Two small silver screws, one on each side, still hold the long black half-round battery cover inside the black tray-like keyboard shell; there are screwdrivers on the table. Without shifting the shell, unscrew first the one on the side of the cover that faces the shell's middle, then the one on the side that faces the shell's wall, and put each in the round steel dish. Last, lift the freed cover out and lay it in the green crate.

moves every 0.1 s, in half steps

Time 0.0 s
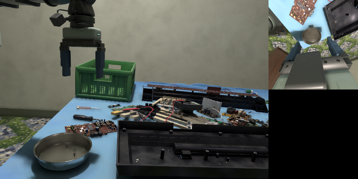C515 R465530385505600492597493475094e439473399

R500500500500500500460
R498504509502510500460
R492512524502524500460
R486522543504544497460
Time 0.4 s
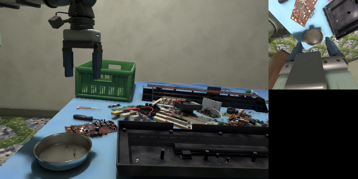C515 R464532388504600492593493464078e438474400

R480530559506560497460
R476536569508570497464
R476536568508570499500
R476536569506572499500
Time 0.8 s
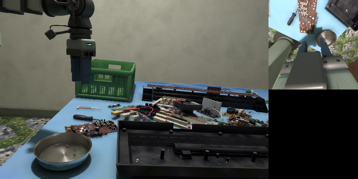C515 R459539402503600495565494424042e434479410

R477536571506574499500
R475536572506574499500
R476536569506574501500
R475540572506574501500
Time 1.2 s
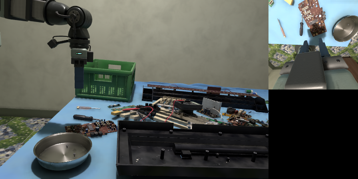C515 R454547417501600497518497402038e429486422

R477542571506568501500
R477548563504554501500
R483554550502532502500
R489550537502514500500
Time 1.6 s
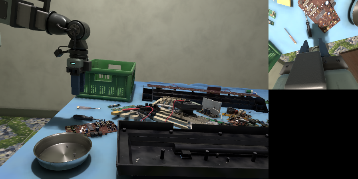C515 R450556428500600499487499401038e426494431

R493540526502504500500
R497524515
hold
hold
